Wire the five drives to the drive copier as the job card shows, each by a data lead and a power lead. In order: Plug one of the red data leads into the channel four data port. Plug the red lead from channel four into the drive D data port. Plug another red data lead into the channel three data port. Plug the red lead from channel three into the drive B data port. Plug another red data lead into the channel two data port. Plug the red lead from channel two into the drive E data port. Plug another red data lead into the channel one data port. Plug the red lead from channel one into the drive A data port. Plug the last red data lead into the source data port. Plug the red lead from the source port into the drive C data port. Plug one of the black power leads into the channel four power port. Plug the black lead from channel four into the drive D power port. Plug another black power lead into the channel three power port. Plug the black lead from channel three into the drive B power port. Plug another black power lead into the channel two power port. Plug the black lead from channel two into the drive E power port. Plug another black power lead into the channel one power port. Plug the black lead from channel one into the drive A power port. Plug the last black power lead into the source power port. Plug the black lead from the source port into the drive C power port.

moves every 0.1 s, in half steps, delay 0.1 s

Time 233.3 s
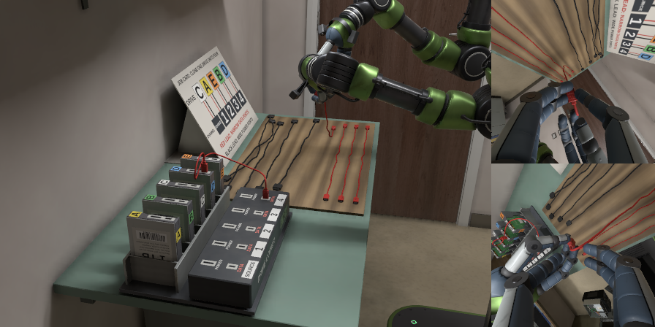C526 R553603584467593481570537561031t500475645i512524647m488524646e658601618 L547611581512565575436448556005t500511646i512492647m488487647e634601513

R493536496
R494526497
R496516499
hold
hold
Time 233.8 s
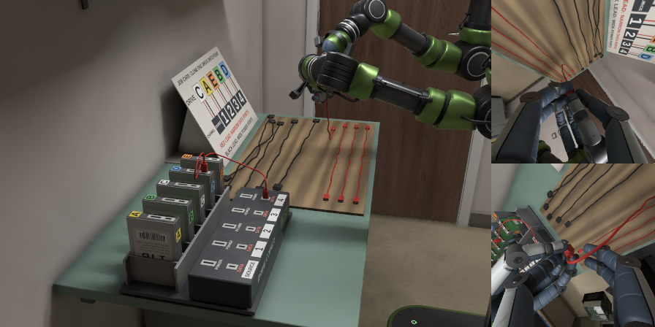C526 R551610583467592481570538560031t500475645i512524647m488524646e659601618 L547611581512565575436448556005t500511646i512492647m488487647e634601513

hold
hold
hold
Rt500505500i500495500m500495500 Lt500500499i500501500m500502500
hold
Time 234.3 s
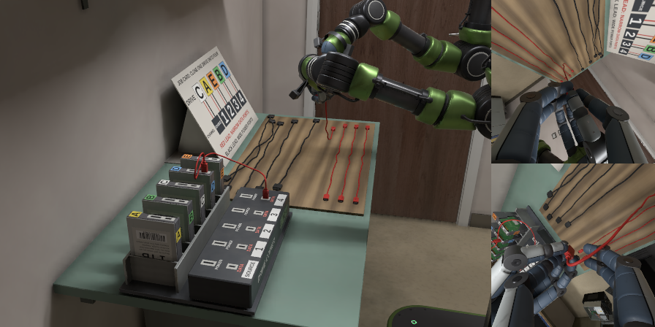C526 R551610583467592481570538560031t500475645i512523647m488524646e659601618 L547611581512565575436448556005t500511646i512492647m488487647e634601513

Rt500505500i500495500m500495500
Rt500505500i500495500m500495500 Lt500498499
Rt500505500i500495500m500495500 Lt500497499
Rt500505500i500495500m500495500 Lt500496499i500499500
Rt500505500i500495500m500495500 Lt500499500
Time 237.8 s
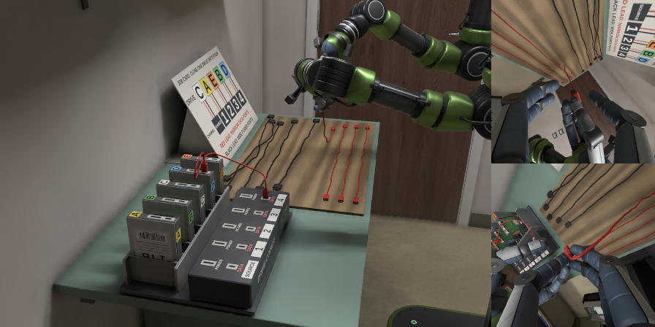C526 R551610583467592481570538560000t500487645i512504648m488500645e659601618 L543611573512565575436448556055t500536646i512467647m488462646e632601513

L493502479m500498500
hold
hold
hold
hold
R487502504513502490500t500508497i500490495m500497498 L504482470486506514500t500492500i500508500m500508500
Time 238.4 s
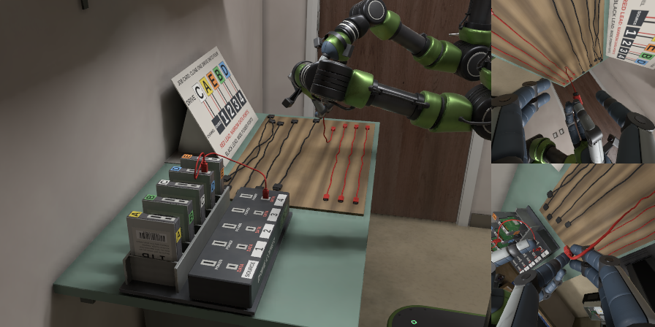C526 R551610583467592481570538560000t500487645i512504648m488501645e659601618 L542612570512565575436448556069t500544646i512458647m488457647e631601513

R472504509525504480500t500515493i500485492m500492496 L505466441474512530500t500489500i500512500m500512500
R459504513538508470500t500518491i500482490m500490494 L504450412461514543500t500488500i500512500m500512500
R456502516542510465500m500492496 L504446401455516546500t500488500i500512500m500512500
R456498519545516463500 L506442394451514547500t500494498i500505499m500504499
R459496519545518463500 L508442394450514546500t500480494i500515496m500515497
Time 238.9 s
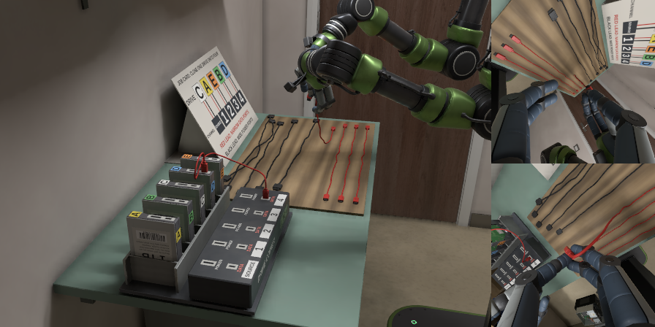C526 R546612585480598498576517563000t500490643i512505648m488497643e646599614 L542606558503579562450448569043t500530646i512471647m488470647e630601512

R465494519542520465500 L510446401452512540500t500496499i500503499m500502500
R472492517538520470500 L510452412458508535500t500485495i500512497m500512497
R482492513525514480500 L508466440471506522500t500507503i500496502m500497502
R492494509515508490500
L504492490493502504500m500495502
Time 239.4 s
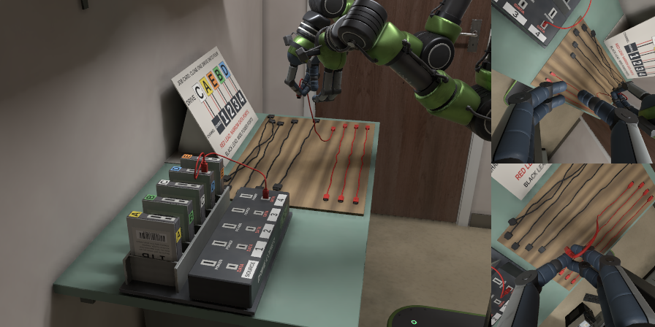C526 R539611589505597526583482553000t500490643i512505648m488497643e626591607 L542596539483592536469460586017t500516642i512482645m488481645e629601512

hold
hold
hold
R503498500
hold
B500501500
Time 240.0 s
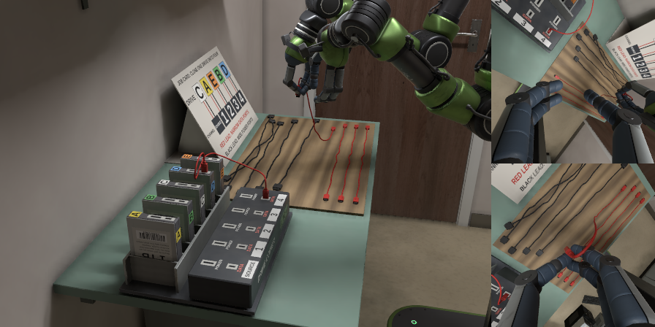C526 R538611590506596528584479551000t500490643i512505648m488497643e624591606 L542596537481592533470462588032t500525646i512476647m488476647e628601511

B500506500
B500514500
B500524499
B500534499
B500543499
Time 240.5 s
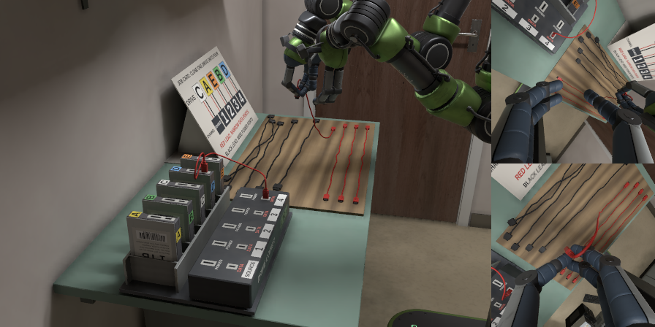C526 R536611582506596528584480551000t500490643i512505648m488497643e622591597 L540595530481592533470463588032t500525646i512476647m488476647e626601502

B500550500
B500555499
B500559499
B500561499
B500560499
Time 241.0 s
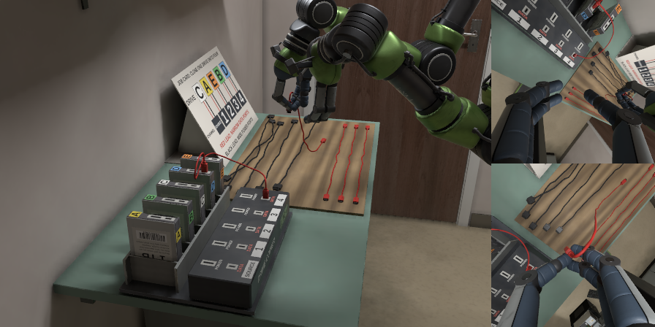C526 R529611556506596528584480551000t500490643i512505648m488497643e616591575 L533596503481592534471462588032t500525646i512476647m488476647e619601480

B500558499
B500555499
B500550499
B500543499
B500534500
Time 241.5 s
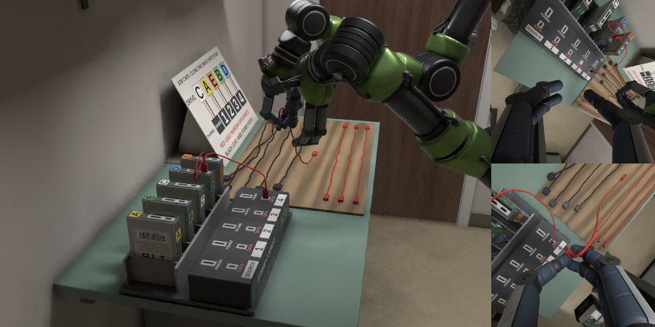C526 R521611527507596528584479550000t500490643i512505648m488497643e608591546 L525596475482592534471462588032t500525646i512476647m488476647e611601451

B500525500
B500515500
hold
hold
B500500500
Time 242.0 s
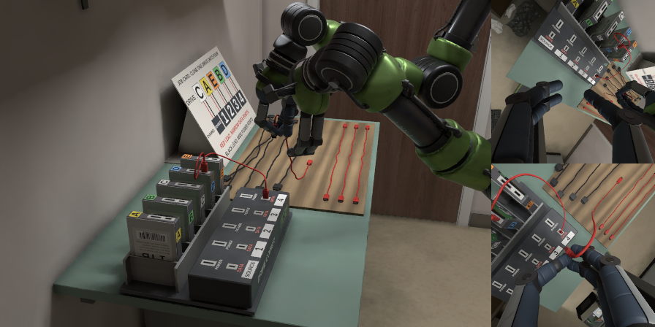C526 R519611519507596528584479550000t500490643i512505648m488497643e605591535 L522596466482592534471462588032t500525646i512476647m488476647e608601440

hold
hold
hold
hold
hold
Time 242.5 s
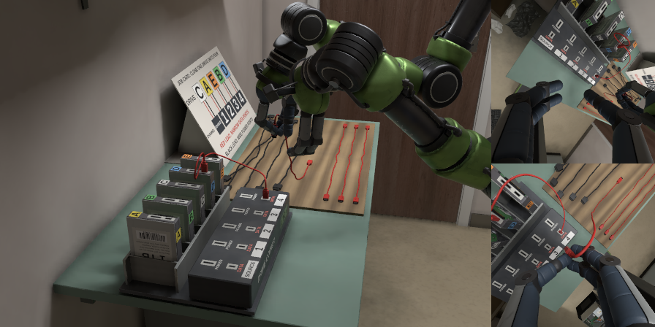C526 R519611518507596528584479550000t500490643i512505648m488497643e605591535 L522596466482592534471462588032t500525646i512476647m488476647e608601440

R486480480499500504500
R467468457497498506500
R452492440497498506500
R452534440499498501500
R465582455500500497500
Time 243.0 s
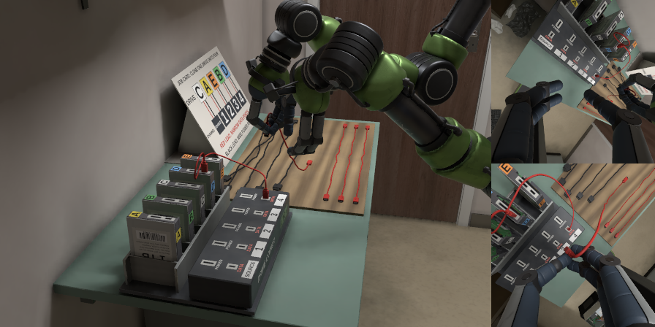C526 R513609512504596527584482551000t500490643i512505648m488497643e601588532 L522595467481592534471462588032t500525646i512476647m488476647e608601440

R480612475t500519490i500478488m500491495
R493628490500500497500t500523487i500475486m500488493
R501632499t500526484i500472483m500485491
R504628501t500529482i500469481m500483489
R504618501t500531478i500466478m500482487
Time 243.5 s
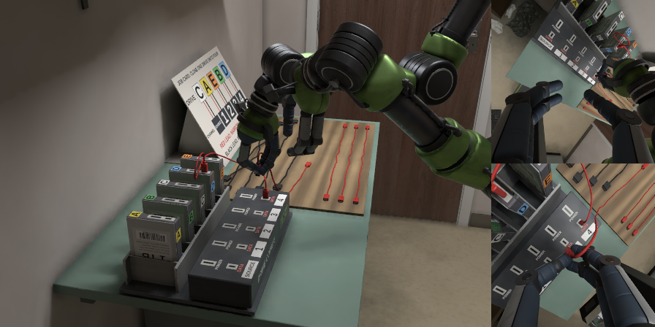C526 R509631507507596528584479551000t500491643i512505648m488495642e600587530 L522595467482592534471462588032t500525646i512476647m488476647e608601440

R504600501t500533477i500465476m500481486
R503578500t500532477
R503548500
Rt500530480i500466478m500484489
R503506503t500525485i500470482m500488492
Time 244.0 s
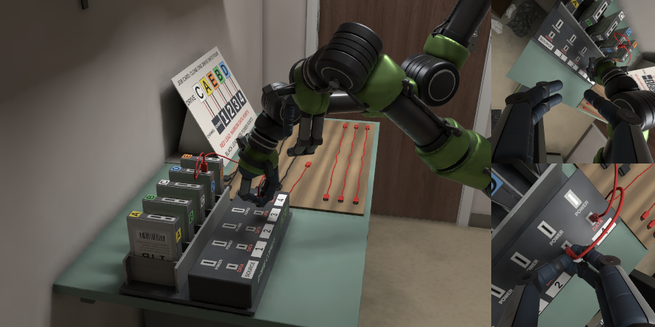C526 R509649507507596528584479551000t500492642i512505648m488493641e602588531 L522596466482592534471462588032t500525646i512476647m488476647e608601440

Rt500520489i500474485m500492495
Rt500515493i500479489m500496498
Rt500513494i500480490m500497498
Rt500514494
hold
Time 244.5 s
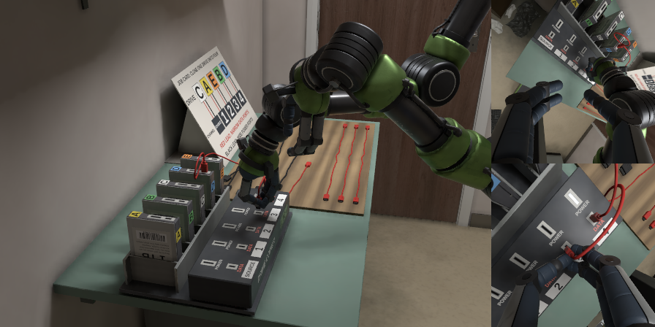C526 R509649507506596528584480551000t500490643i512505648m488496642e602589531 L522596466482592534471462588032t500525646i512476647m488476647e608601440

R503498503 L504498504
hold
hold
hold
hold
R503502503500498500500
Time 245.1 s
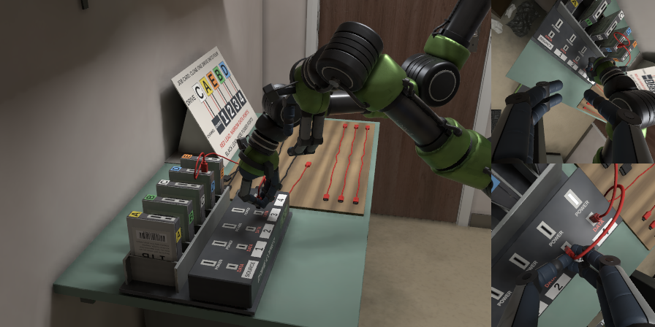C526 R509649508506596528584480551000t500490643i512505648m488496642e602589531 L523595467482592534471462588032t500525646i512476647m488476647e608601440

R503506503500494500500
R504510504500492500500
R504512504500492500500
R504510504500494500500
R503510503
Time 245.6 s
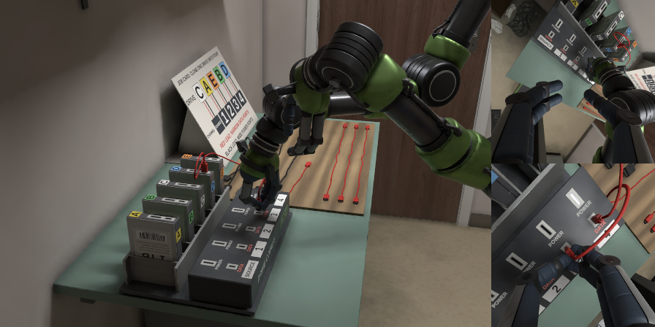C526 R510651508505596528582480554000t500490643i512505648m488496642e602589531 L523595467482592534471462588032t500525646i512476647m488476647e608601440

R503508503
R503508500
Rt500518490i500477487m500492495
Rt500522488i500474485m500489494
Rt500525485i500471482m500487491
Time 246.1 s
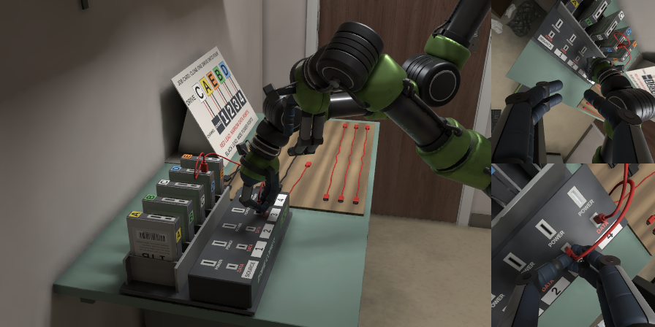C526 R509652508505596528581480555000t500491643i512505648m488495642e602589531 L523595467482592534471462588032t500525646i512476647m488476647e608601440

Rt500528482i500468479m500484489
Rt500531479i500465477m500483488
R504502504t500532478i500464476m500482488
hold
Ri500464475
R506506503
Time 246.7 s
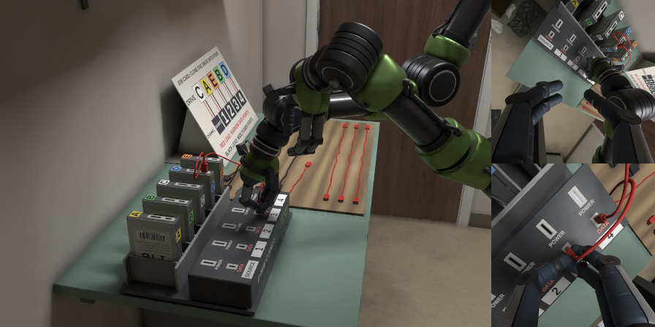C526 R509652508505596528581480555000t500491643i512505648m488492641e602589531 L523596467482592534471462588032t500525646i512476647m488476647e608601440

R506510503
R506512503
R506516503
R504518504
R506520506
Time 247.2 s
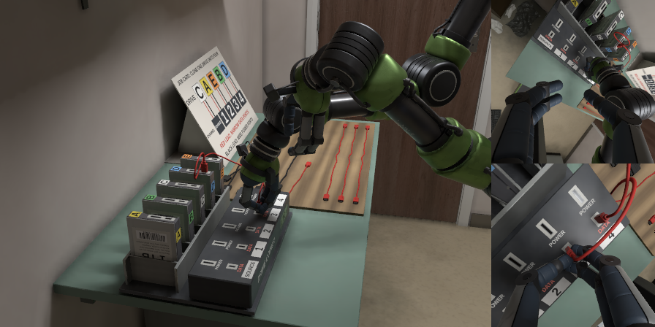C526 R509653508504596528581480555000t500492642i512505648m488492641e602589531 L523595467481592534471462588032t500525646i512476647m488476647e608601440

R506522506
R506524506t500530480
R506524506
hold
Rt500530479i500464477
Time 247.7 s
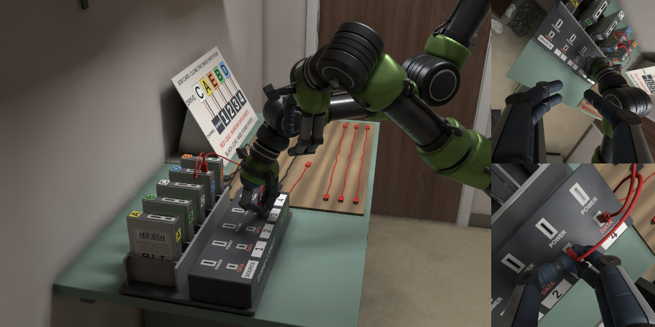C526 R509655507504596528581480555000t500493641i512506648m488492641e602589531 L523595467481592534471462588032t500525646i512476647m488476647e608601440

hold
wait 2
R509510506
R509504506
R509498506
R509494506
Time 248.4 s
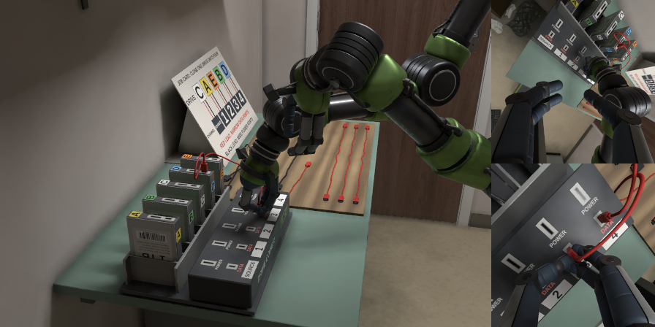C526 R509655507504596528581480555000t500493641i512506648m488491640e602589531 L523596467482592534471462588032t500525646i512476647m488476647e608601440

R509492506
R509492506500500500500
R507494504
hold
hold
